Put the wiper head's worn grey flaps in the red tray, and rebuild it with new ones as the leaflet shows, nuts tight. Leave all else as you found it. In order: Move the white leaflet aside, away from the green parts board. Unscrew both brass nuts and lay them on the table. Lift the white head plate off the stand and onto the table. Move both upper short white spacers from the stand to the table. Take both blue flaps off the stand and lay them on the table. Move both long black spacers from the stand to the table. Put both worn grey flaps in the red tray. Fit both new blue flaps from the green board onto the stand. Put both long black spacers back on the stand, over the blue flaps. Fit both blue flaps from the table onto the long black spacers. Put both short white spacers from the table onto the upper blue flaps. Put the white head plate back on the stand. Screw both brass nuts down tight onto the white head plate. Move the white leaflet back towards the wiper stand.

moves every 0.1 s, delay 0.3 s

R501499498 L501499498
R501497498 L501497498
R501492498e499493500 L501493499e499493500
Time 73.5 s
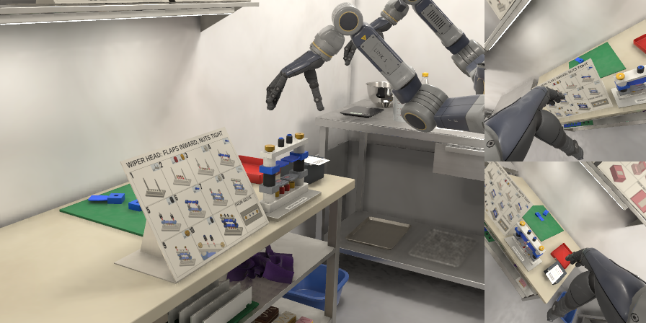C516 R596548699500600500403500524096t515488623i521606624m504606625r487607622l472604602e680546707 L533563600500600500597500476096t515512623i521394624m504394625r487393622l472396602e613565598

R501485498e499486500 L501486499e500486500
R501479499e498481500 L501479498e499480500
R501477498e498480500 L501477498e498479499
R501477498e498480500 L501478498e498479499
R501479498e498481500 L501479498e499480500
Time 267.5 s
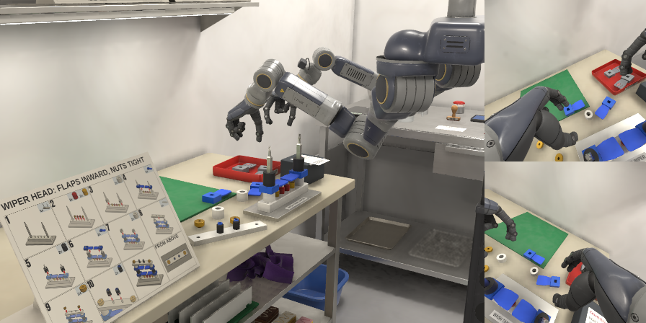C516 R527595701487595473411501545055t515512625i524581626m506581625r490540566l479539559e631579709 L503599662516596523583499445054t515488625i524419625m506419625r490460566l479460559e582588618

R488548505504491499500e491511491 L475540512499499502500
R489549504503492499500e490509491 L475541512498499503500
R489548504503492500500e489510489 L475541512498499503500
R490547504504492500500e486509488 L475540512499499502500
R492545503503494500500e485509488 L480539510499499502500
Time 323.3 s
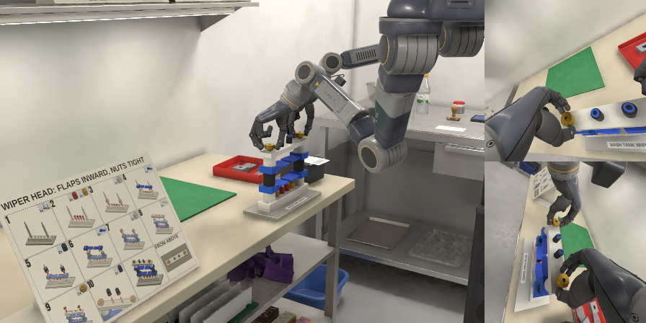C516 R545602692499600500412500453030t514524624i523569625m506568625r490542558l478541552e642536718 L520603654500600500599500484032t515477624i523430626m506430625r490459565l479460559e587591593

R500499498501450500500l500500502e451493491 L500499498500450500500
R500499498500467500500r500500502l500500502 L500498498500468500500
Rr500500502 L500498498500489500500
R502498498501498500500l501499502
Rr500500502l501500502
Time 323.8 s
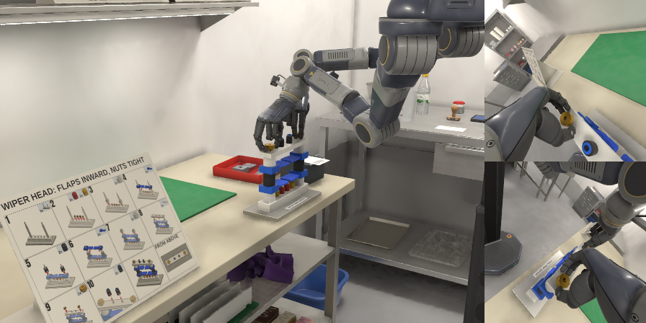C516 R545603691499600500478500402032t515524624i523570625m506570625r490540563l478539556e625545713 L520603654500600500577500563032t515477624i523430626m506430625r490460566l478461560e586578610

Rr500501501
L500500499500500500500
R498501499
R499501499
R500500499
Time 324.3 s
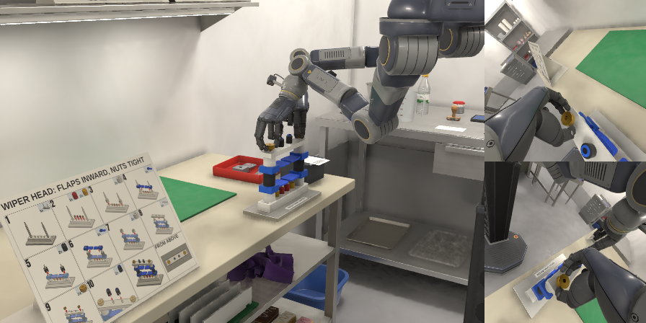C516 R545602691499600500483500402032t515524624i523570625m506570625r490540566l479539559e622545712 L520603654500600500575501566032t515477624i523430626m506430625r490460566l478461560e585576612

hold
hold
Rl500500501
Rt500504500i500496500m500495500 Lt500496500i500506500m500505500
hold
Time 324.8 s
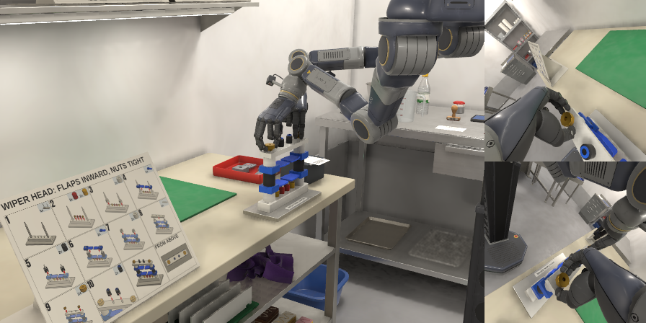C516 R545603692499600500483500402032t515524624i523570625m506570625r490540566l479539559e622545712 L520603654500600500575501567032t515477624i523430626m506430625r490460566l478461560e585576612

Ri500496500 Lt500496500i500506499m500505500
R501499498500501500500t500498500i500496500m500495500 Lt500501500i500506499m500505500
Ri500501500m500495500 L500500498500501500500t500499500i500502500m500501500
R501500498500501500500t500499500i501500500m501500500 L501500499500502500500t500493498i500503499m500503498r500500499l500500499
R501500499500503500500t501506499i500498499m500499498l500500499 L501500499500503500500t501486497i499505499m500504498r500500497l501500497
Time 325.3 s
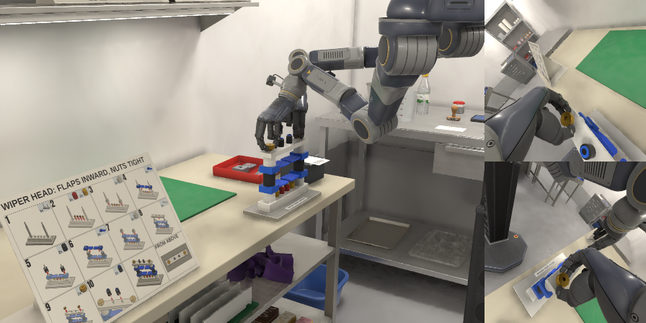C516 R545603692499600500482500402025t515526624i524567625m506565625r490540566l479539560e622545712 L520603654500600500575501567025t515474624i524435625m506434626r490460566l478461560e585576612

R501499499500506500500t501511498i499495499m500497498r500500497l501500497 L501500499500506500500t501485496i499506498m499506497
R501499499500517500500t501507499i499497499m500497499 L501499498501517500500i499507498r500500497l501499497
R500499499500535500500t501506499i499497499m500496499r500500497e532503507 L500500498501535500500t500491498i499505498m500505498r500500497l501499497
R501499498501546500500t501507498i499496499r500500497l501500497 L500500498500546500500m500504499
R501499498500547500500t501509498i499495499m500495498e537497506 L501499498500547500500t500490498m500504499r500500497l500500498
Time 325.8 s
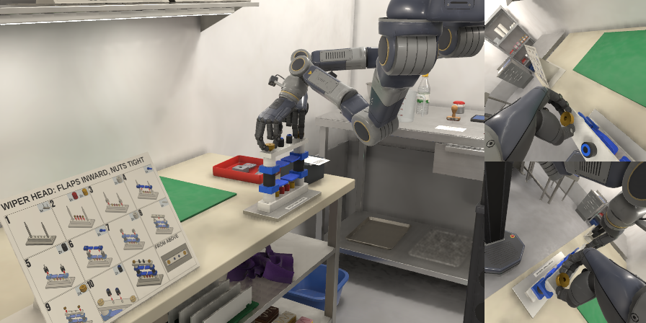C516 R545603692499600500474500403024t515526624i524565625m506564625r490540564l479539558e623545712 L520603654500600500580500560022t516473624i524437625m506435625r490460563l479461557e585577611

R501499498500544500500t502510498m500494498r500500497 L500499498500544500500t500488498i499506499m500505499r500499497l500500498
R501499498500540500500t503511498i500494499r500500497l500500498 L500500498500539500500t499488497i499507498m500506498l500500498
R501500498500535501500t503512497m499493497l500500498 L500500498500535500500t499487496i499508498r500499498l500499498
R501500497500533500500r500501497l500501498 L500500497500533500500m500506498
R501499497500533500500i499494498e500496501 L499500497501533500500i499507498r499499498l500499499
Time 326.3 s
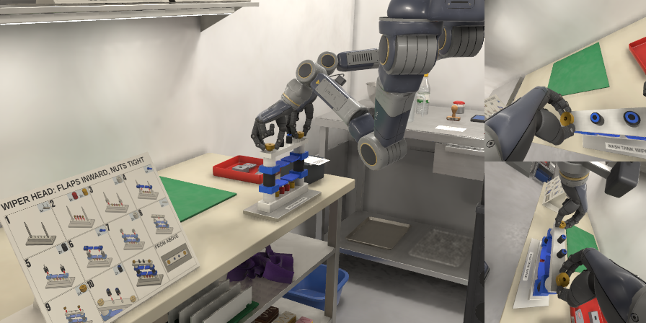C516 R545603692500600501412501453023t514527624i523565625m506564625r490540560l479539555e642544716 L520603654500600500598500482022t516473624i523436625m506435625r490460559l479460553e587589596

R500499497500534500500l500501499 L499500498501533500500l500499499
R500500497500534500500 L499499497500533500500e491499500
R500499497501539500500r500501499l500501499 L499499497500539500500r500498499l500499499
R500499497501546500500 L499500498500545499500
R499499497501550500500e459521489 L499500498500549499500
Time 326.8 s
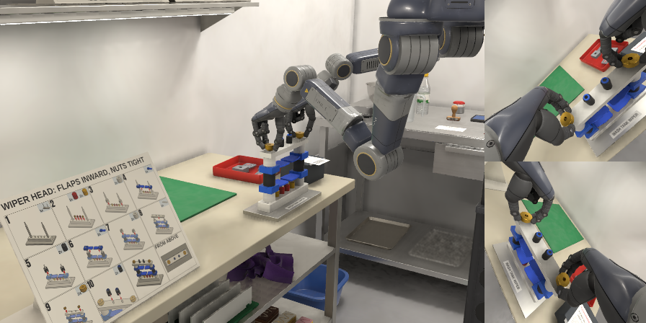C516 R545603692500600499401500515022t514528624i524565625m506564625r490541557l479540552e645541717 L520603654499600500568500427022t516473624i524437625m506435625r490458556l478459551e583594588

R499499497500552499500r499501499l500501499 L499500498500552499500
R499499498500553499500e448516480 L498499498500553499500
R499499498501553499500 L498499498500553499500
R499499498501553499500e452512473 L499499498500552499500t498486497
R499499498501552499500e455497477 L499499498500551499500
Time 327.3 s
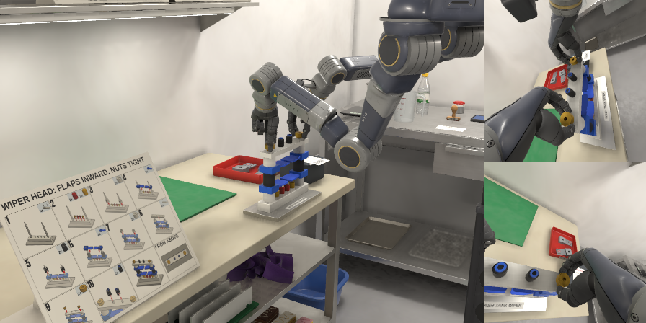C516 R545603692499600499450501587022t514527624i524565625m506564625r490542556l478541551e628552711 L520603654499600499485499401022t516473624i524437625m506436625r490457556l478458551e572589593

R499499498501539499500e466483487 L498499498500539499500
R499499498500519499500 L498499499500519499500
R500498498500505500500t505512498r500501500 L499499499t496488497
hold
hold
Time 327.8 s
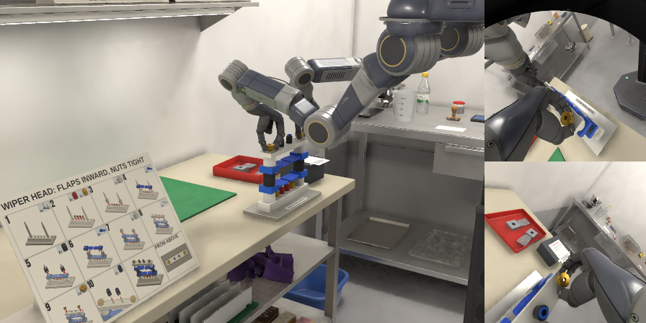C516 R545603692499600500532500595022t513527624i524565625m505564625r490542556l478542550e606554701 L520603654500600500416500445022t517472624i524436625m506435625r490457556l478458551e553576600

R499499498500495499500t502506498i499497499m500497499e499490504 L499499499500494500500t499494498i499504499m500503499
R499499499500487499500t499500500i500499500m500499500r500499500 L499499499500487500500t501500500i500499500m500501500
R499499499500471500500t499498500i500501500m500501500e516488515 L499499500499471500500t501501500i500498500m500499500
R499499499501455500500t499497500i500502500m500503500 L499500500499455500500t501503500i500497500m500498500e530523492
R500499498501448500500i500503500 L500500498500448500500t500504500i500497500m500496500
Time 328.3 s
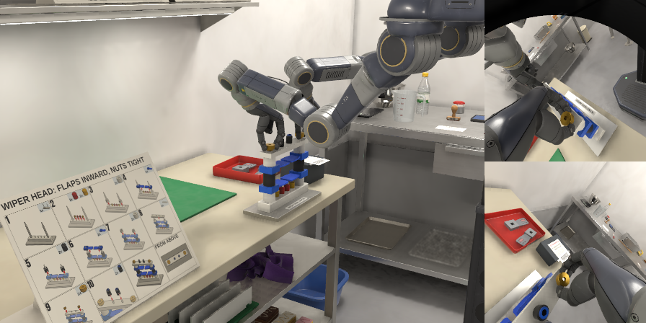C516 R545603692499600500529500596023t515527624i524566625m505564625r490543556l478542550e605552701 L520603654500600501418500442023t516473624i524436626m506434625r490457556l478458551e553576600

R502499498500447500500i500502500e544483523 L502499498500447500500
R502499499500447500500 L502499498500447500500t500501500
R502499499500447500500e546481515 L501499498500448500500i500498500r500501502l500501501
R501499499500450500500 L500499499500451500500t499500500r500502504l500502504
R500499499500453500500e530477507 L500500500500453500500t499500500r500503505l501503504
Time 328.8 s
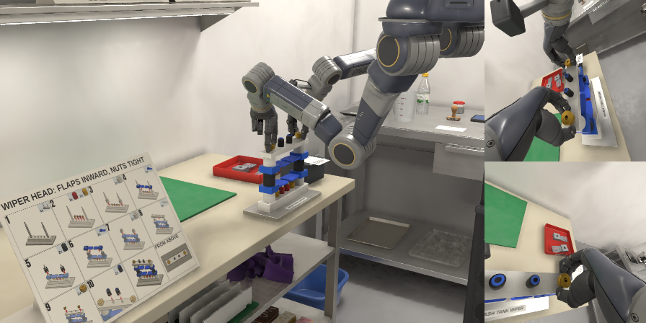C516 R545603691500600500445500584029t514524624i524569625m505567625r490542556l478542550e622544712 L520603654500600500492500400031t516477624i524431626m506430626r490457556l478458551e569588594

R500499500500459500500 L500500499500459500500r500501506l501501505
R500499500500467501500e508477502 L500500499500467501500
R499499499500471501500 L501500499500471500500r500500504l500500502e511498507
R499499500500472500500 L501500499500472500500l500500502
R500499500500472500500i500501500m500502500r500499504l501498502 L501500499500471500500r500500502
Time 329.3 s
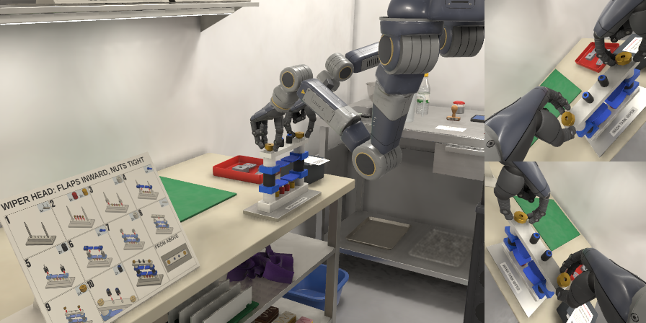C516 R545603691501600500401500512029t514524624i524569625m505568625r490542556l478542550e641532718 L520603654500600500571500429032t516477624i524429626m506430626r490459562l479461556e582593588

R500498499500471501500t501499500m501503500r500499503l501498505e504532498 L501499499500471500500r500500502l500500502
R500499498500470500500r500499507l500499504e501546495 L501499499500471500500
R500499498500466500500l500499502e490546491 L501499499499467500500l501500501
R501500498500458500500r500499504l500500503 L500500499500459500500
R501501498500451500500r500500502 L500500498500452500500
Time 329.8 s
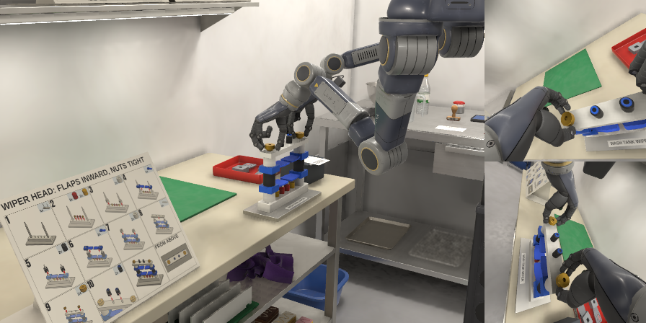C516 R545603692500600501409500459031t514524624i524569625m506570625r490541559l479540554e642533718 L520603654500600500597500477032t516477624i524429626m506430626r490459566l478461559e587591593

R500500498501448500500r500500502l500500503 L499500498500449500500
R499499498501456500500i500501500r500500502e454492491 L499499498500456500500
R499498498500476500500l500500502 L500498498500476500500
hold
R503498498501499500500l501500501
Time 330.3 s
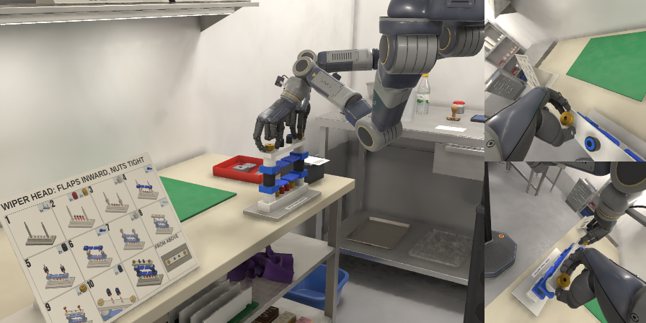C516 R545603691499600500470499405032t515523624i524570625m506570625r490540565l478540558e628547713 L520603654500600500583500556032t516477624i524429626m506430626r490460566l479461559e587580607

hold
L501500499
hold
L499501499
L500500499
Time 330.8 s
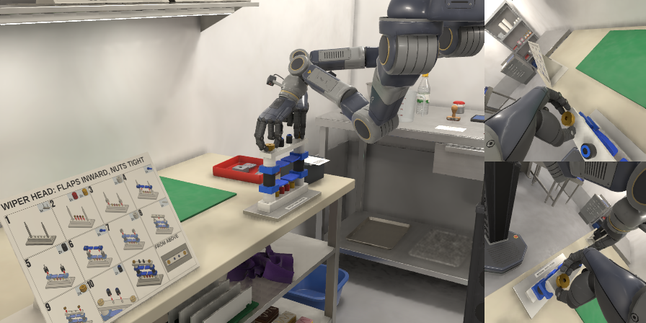C516 R545603691499600500483500402032t515523624i524571625m506570625r490540566l479540559e622545712 L520603654500600500575501567032t516477624i524429626m506430626r490460566l479461559e585576612

hold
R501499498
hold
Rt500501500i500498500m500498500 Lt499498500i500504500m500503500
Rt500504500i500496500m500495500 Lt499495500i500507500m500506500
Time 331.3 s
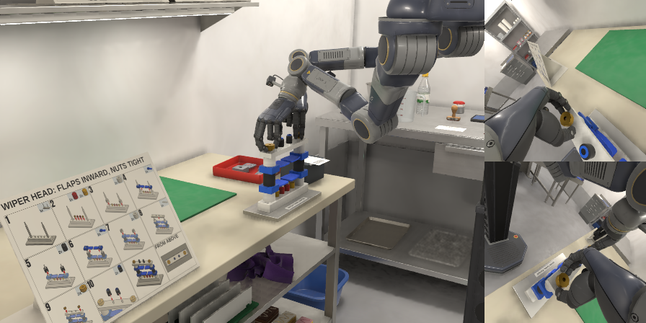C516 R545603692499600500483500402032t515523624i524571625m506570625r490540566l479539559e622545712 L520603654500600500575500566032t516477624i524429626m506430626r490460566l479461559e585576612

hold
Ri500496500m500495500 Lt500496500i500507499m500503499
R501499498500501500500t500498500i500496500m500495500 Lt500501500i499507499m500500499
Ri500496500m500495500 L501500499500501500500t501496499i499503499m500503499
R501500499500502500500t501502500i499500500m500499500 L501500499500502500500t501490498i499504499m500506499r500500497l500500498
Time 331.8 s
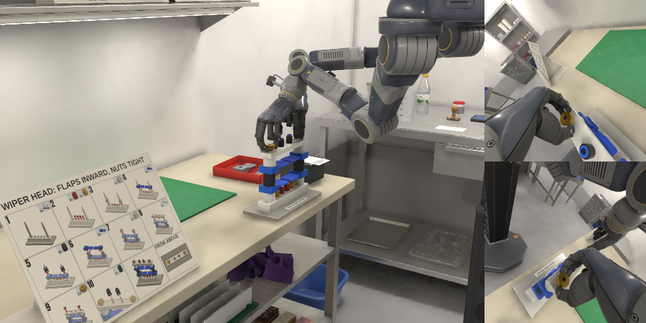C516 R545603692499600500482500402026t515526624i524567625m506566625r490540566l479539559e622545712 L520603654500600500575500566024t515474624i524435626m506434626r490460566l479461559e585576612

R501500499500504500500t501509498i499498499m500498498r500500499l500500499 L502500499500504500500t501488497i499505498m500507498
R501499499500508500500t501514497i499496498m500496497r500500497l500500497 L501499499500508500500m500506498r500500497l500500497
R501500499500524500500t501514497i499494498m500494497 L501500499500524500500i499506498r500500497
R501500499501541500500i499494498m499493497r500500497e538503508 L501500498501542500500t500491498r500500497l501499498
R501499498501547500500m499493498r500500497l501501498 L501499498501548500500t500489498m500507498r500500497l501499498
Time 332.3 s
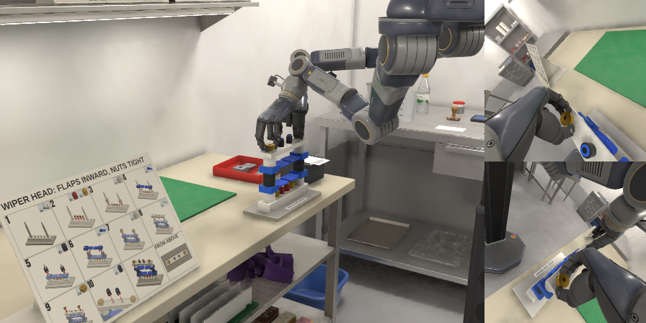C516 R545603691499600500477500403024t514526624i523565625m506564625r490540565l479540559e623545712 L520603654500600499578500563022t515473624i524436626m506435626r490460564l479461558e586576611

R501499498500546500500t502512497l501501498e534494506 L501500498500546500500t500488497i499507498m500507497r500500497l501499498
R500499499499543500500t503512497r500500497l501501498 L500500498500542500500t500486496m500508497l500500498
R501499499500538500500r500500497l500500498 L500499498500538500500r500499497l500500498
R501499498500535501500 L500499498501535500500l500500498
R501500498500534500500r500501497l500500498e503494501 L500500498501534500500t499487496
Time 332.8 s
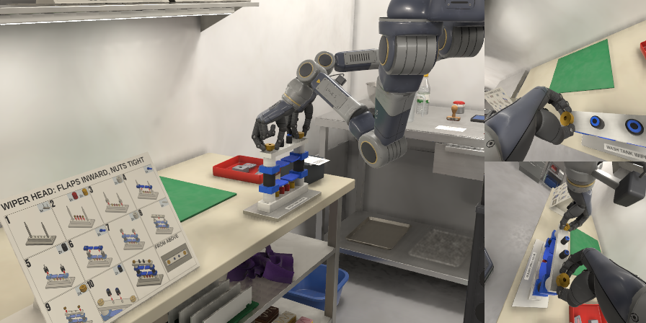C516 R545603692500600500416500445023t513527624i523565625m506564625r490540561l479540555e640545716 L520603654500600500600500492022t516473624i524437625m506435625r490460560l479459554e588588597

R501500497500534500500 L500499498500534500500t499488497m500507498r499499498l500499499
R501500497500534500500 L500499498500534500500t499489497i499506498m500506498l500499499e492501498
R500500497500536500500r499501499l500501499 L500499498501536500500t499488497
R500499497501543499500 L500500498501542500500t499486496i498507498m499507497r500499499
R500499497501549499500e462521490 L500500498500548500500
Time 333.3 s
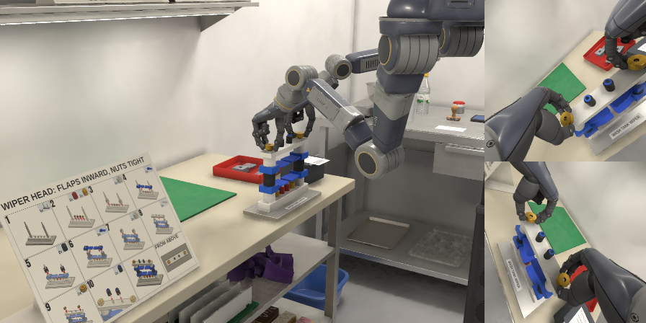C516 R545603692500600500400500508022t514527624i523565625m506564625r490541557l479541552e645541717 L520603654500600499573499431022t516473624i524437625m507435625r490458557l479459552e584593589

R500499498500551500500r500502499 L500499498500551500500
R500499498500552500500e450516482 L499499498500552500500r500499500
R500499498501554499500 L499499498500553500500
R499499498501553499500e449513474 L499499499500553499500
R499499498500552499500 L499499499500552499500
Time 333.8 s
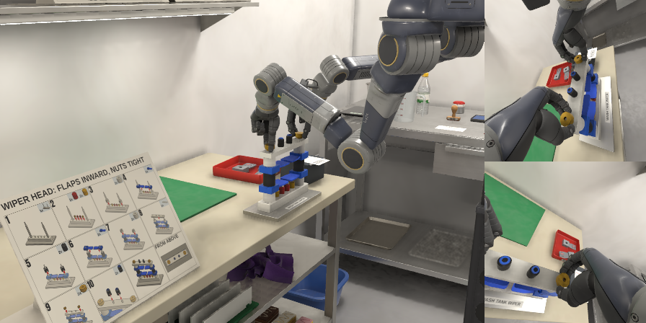C516 R545603692499600499442500581023t514527624i523565625m506564625r490542556l478542551e631552712 L520603654499600499495499400022t515473624i524437625m506435625r490457556l478458551e574590592

R500500498500548499500e459489482 L499499499500547500500
R500499498500529499500e473478494 L499499499500529500500
R500499498500510499500
R500499498500502499500
Lt497486496
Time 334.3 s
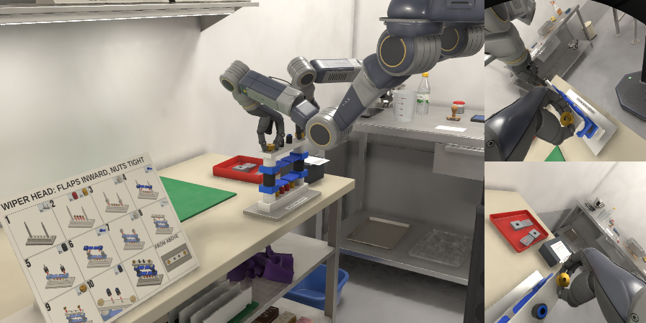C516 R545603692499600500530500595023t513527624i523565625m506564625r490543556l478542551e608556701 L520603654500600500417500444022t516473624i524437625m506435625r490457556l478458551e554577600

R499499498500499499500t502509498i500495499m500495498 Lt498490498i499506499m500505499
R500499498500495499500t501503500i500498500m500498500e500493503 L499499499500495500500t499497499i500502499m500502499
R500499498500487500500t500499500i500501500m500501500 L499499500500487500500t500501500i500499500m500499500
R499499498500471500500t500498500i500502500m500502500e516488515 L500499500499471501500t500502500i500498500m500498500e520515497
R499499498500455499500t500497500i500503500m500503500 L500500500499455501500t500503500i499497500m500497500
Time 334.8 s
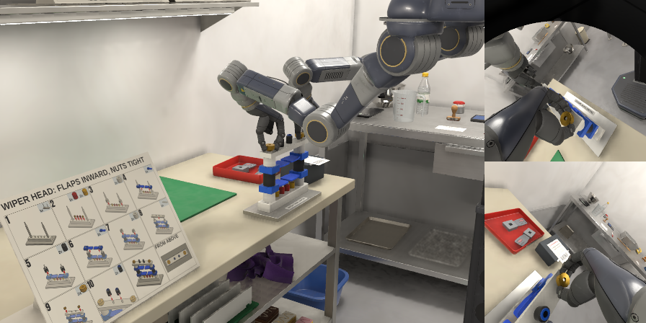C516 R545603692499600500532500595023t514527624i523565625m506564625r490543556l478542551e605553701 L520603654500600500416500446022t516473624i524436626m506435626r490457556l478458551e553576600

R501499499500448499500e538483524 L501500499500448500500t500503500m500496500
R502499499500448500500i499500500 L502500498500447500500
R502499499500448500500i500499500m500501500e547482520 L502499498500448500500i500499500m500499500
R502499499500448500500i500500499m500503500r500498502l500499501 L501500498500448500500t500499500i500497500m500499500r500502502l500501501
R501499499500450500500i500501500r500498503l500500503e540480511 L501500499500450500500t500499500r500503504l501503503
